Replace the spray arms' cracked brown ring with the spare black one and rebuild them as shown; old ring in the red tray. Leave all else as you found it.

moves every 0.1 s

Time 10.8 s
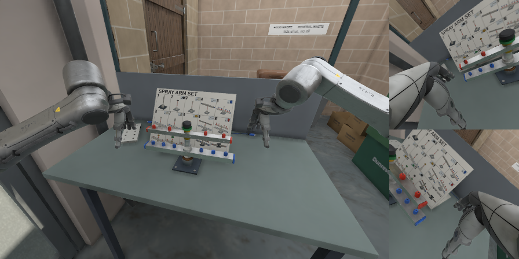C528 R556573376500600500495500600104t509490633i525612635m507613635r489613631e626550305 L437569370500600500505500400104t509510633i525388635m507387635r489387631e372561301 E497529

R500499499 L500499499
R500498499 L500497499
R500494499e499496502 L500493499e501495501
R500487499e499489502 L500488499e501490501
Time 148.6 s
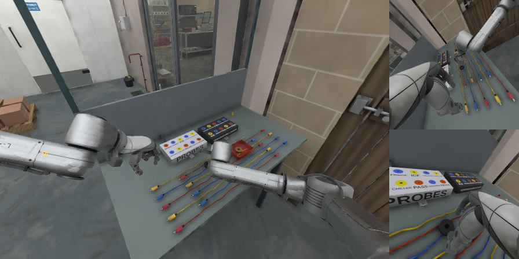C537 R518659394480598507528499596030t514518622i517583623m507547580r489543571e593605312 L458606341500600500434500425027t514479634i516419635m507453580r489456571e366521288 E496537

R494513500
R495513499
R497512499
R500510499
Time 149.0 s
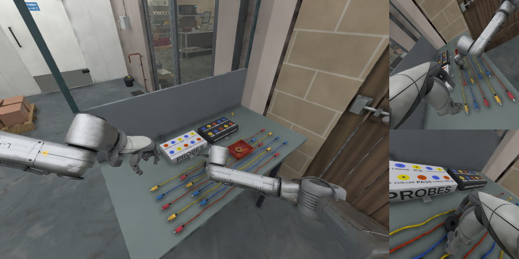C537 R516665394481598507528499596030t514518622i517583623m507547580r489543571e590608312 L458606341500600500434500425027t514479634i516419635m507453580r489456571e366521288 E496537

R501506499
hold
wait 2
Rt500504500i500497500
Rt501505500i501495500
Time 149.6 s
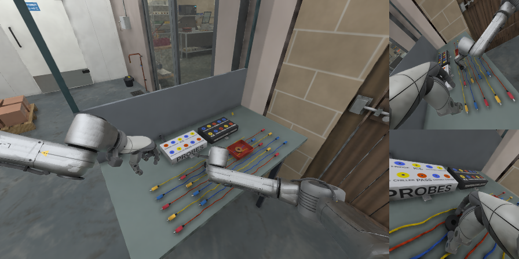C537 R516666394480598507528499596027t515520622i517581623m507547580r489543571e590609311 L458606341500600500434500425027t514479634i516419635m507453580r489456571e366521288 E496537

hold
Rt500503500i500496500
Rt500503500i500496500
R501500499t499500500i500499500
R501501499t500503500i501497499m500500498r500500499
Rt500505499i501495498m500500496r500500497
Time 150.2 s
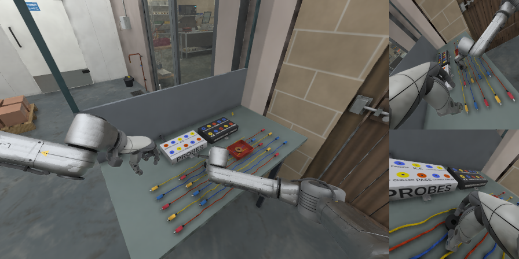C537 R516666394480598507528499596023t515523622i517577623m507547579r489543571e590609311 L458606341500600500434500425027t514479634i516419635m507453580r489456571e366521288 E496537

R500502499t500505499
Rt500506499i500494499m500500497r500500497
Rt500505500m500500497r500500497
R500500499t500505500m500500497r500500497
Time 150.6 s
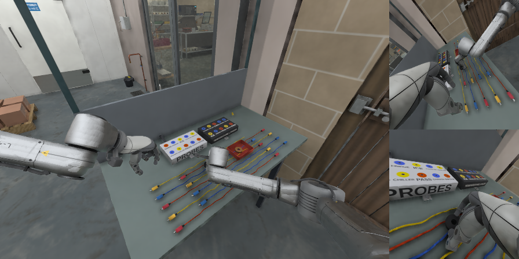C537 R516666394480598507528499596022t515523621i517576623m507547575r489543566e589609311 L458606341500600500434500425027t514479634i516419635m507453580r489456571e366521288 E496537

Rt500505500m500500497r500501497
Rt500505500m500500497r500501497
hold
Rt500505500m500500497r500501498
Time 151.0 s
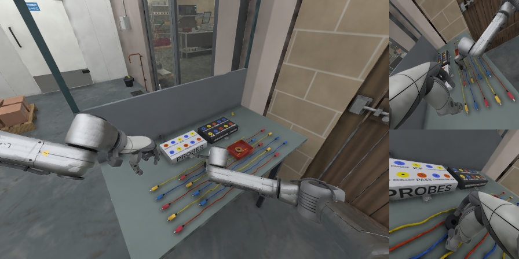C537 R516666394480598507528499596022t515523622i517576623m507547571r489544563e589609311 L458606341500600500434500425027t514479634i516419635m507453580r489456571e366521288 E496537

hold
R501498499
R501493499t500505500i501495499m500502499r500501499
R500486499t500506499
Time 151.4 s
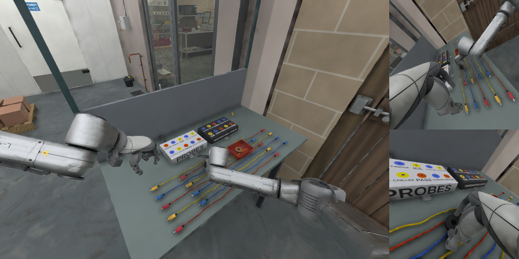C537 R516665394481598507528499596022t515523622i517576623m507547568r489545561e590609311 L458606341500600500434500425027t514479634i516419635m507453580r489456571e366521288 E496537

R500478499
R501471494500498500500
R502465487499493500500e518483504
R503464480499487500500e525479502
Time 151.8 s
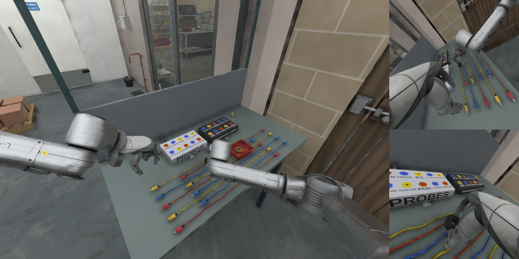C537 R516654392480598506524499597023t515524622i517576623m507549568r489546561e594604312 L458606341500600500434500425027t514479634i516419635m507453580r489456571e366521288 E496537

R505466475500483500500e530478498
R505470472500481500500
R505471471499481500500
R505472471499481500500
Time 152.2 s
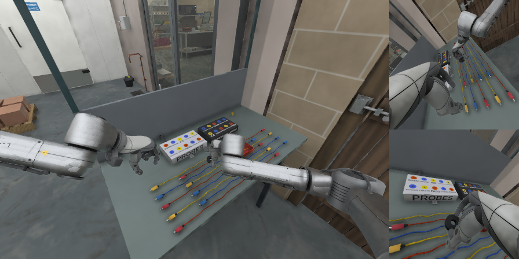C537 R518640381480598501498499600023t515524622i517576623m507549568r489546561e607595311 L458606341500600500434500425027t514479634i516419635m507453580r489456571e366521288 E496537

R504472471499480500500
R504472471499480501500
R504471472499480501500
R504472472499480500500e521466496
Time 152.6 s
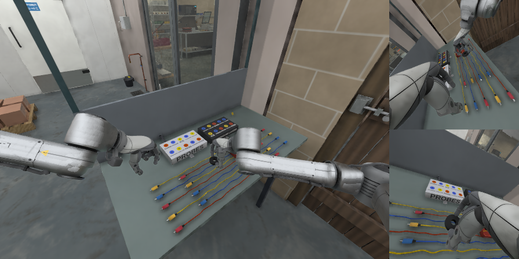C537 R520629369480598495470499596023t515524622i517576623m507549568r489546561e618585307 L458606341500600500434500425027t514479634i516419635m507453580r489456571e366521288 E496537

R504472471499480500500
R504471471499480500500
R504471471498480500500
R504471471498481500500
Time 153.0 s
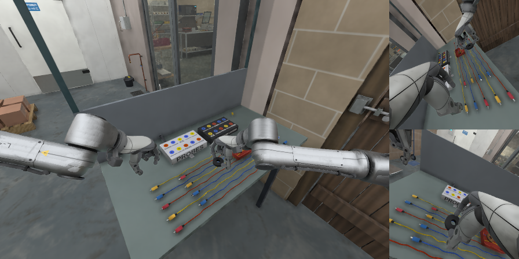C537 R522618357483598489444500583023t515524622i517576623m507549568r489546561e626570305 L458606341500600500434500425027t514479634i516419635m507453580r489456571e366521288 E496537

R504472472499481500500
R504475475499484500500
R502481481499488500500
R501488488499492500500
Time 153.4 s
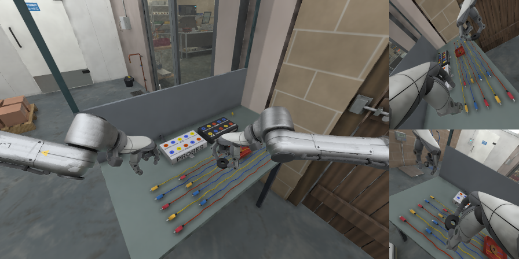C537 R523608346486598485427500568023t515524622i517576623m507549568r489546561e631559302 L458606341500600500434500425027t514479634i516419635m507453580r489456571e366521288 E496537

hold
hold
R500499499
hold
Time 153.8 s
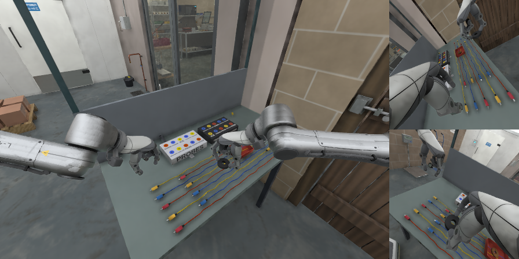C537 R523607345487598484425501566023t515524622i517576623m507549568r489546561e631558302 L458606341500600500434500425027t514479634i516419635m507453580r489456571e366521288 E496537

B500502500
B500508500
B500517499
B500526499
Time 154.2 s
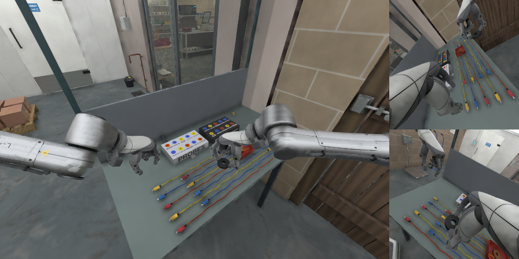C537 R523607345486598484425501566023t515524622i517576623m507549568r489546561e631558302 L457606341500600500434499425027t514479634i516419635m507453580r489456571e366521288 E496537

B500534498
B500542498
B500549498
B500556498
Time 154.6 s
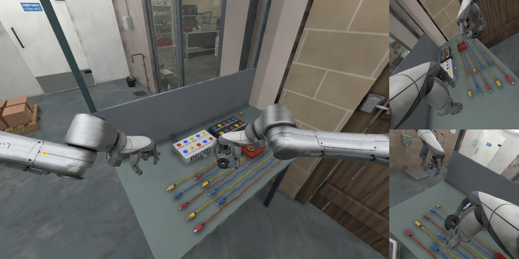C537 R523607345487598484425501566023t515524622i517576623m507549568r489546561e633558302 L457606341500600500434500424027t514479634i516419635m507453580r489456571e368521288 E496537

B501561497
B501565497
B500568497
B500571497
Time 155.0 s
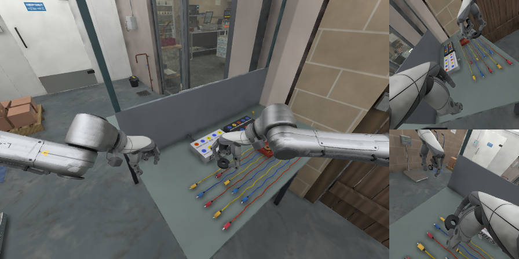C537 R523607345487598484425501566023t515524622i517576623m507549568r489546561e635558302 L458606341500600500434500424027t514479634i516419635m507453580r489456571e369521288 E496537

B500572497
B500572497
B500570497
B501568497
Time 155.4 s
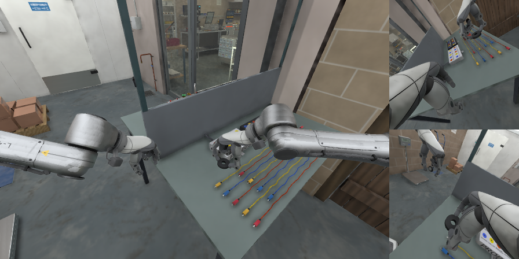C537 R524606345487598484425501566023t515524622i517576623m507549568r489546561e635558302 L458606341500600500434500425027t514479634i516419635m507453580r489456571e370521288 E496537

B501564497
B500559497
B500554498
B500548498
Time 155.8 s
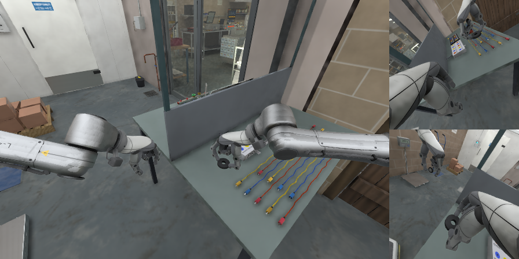C537 R524606345487598484425501566023t515524622i517576623m507549568r489546561e634558302 L458606341500600500434500425027t514479634i516419635m507453580r489456571e369521288 E496537

B500540498
B500532498
R503500499500500501500 B500524499
B500515500
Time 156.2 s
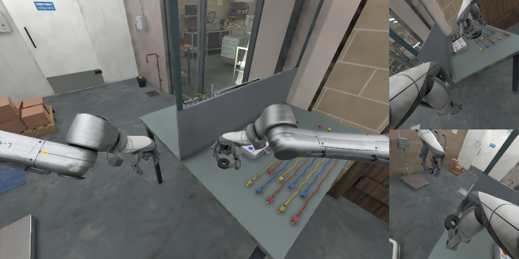C537 R524607345487598484425501566023t515524622i517576623m507549568r489546561e633558301 L458606341500600500434500425027t514479634i516419635m507453580r489456571e368521288 E496537

R502499499 B500507499
B501505497
B501509492
B502517486
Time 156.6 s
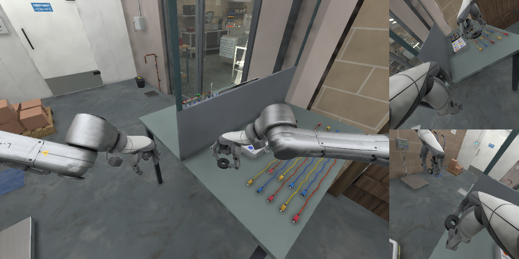C537 R523607345486598484425500566023t515524622i517576623m507549568r489546561e630558302 L457606341500600500434500425027t514479634i516419635m507453580r489456571e365521287 E496537

R497499499 B503526479
B504534473
B505540468
B506546464
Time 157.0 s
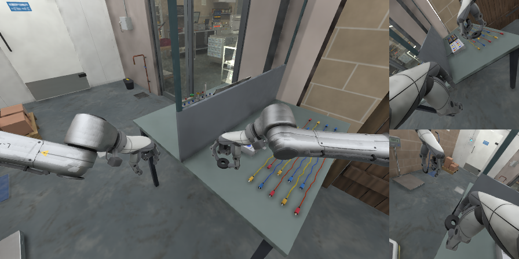C536 R523606345486598484425501566023t515524622i517576623m507549568r489546561e632558304 L457606341500600500434500424027t514479634i516419635m507453580r489456571e367521286 E496537

B506552459
B507557454
B508561451
B509565448
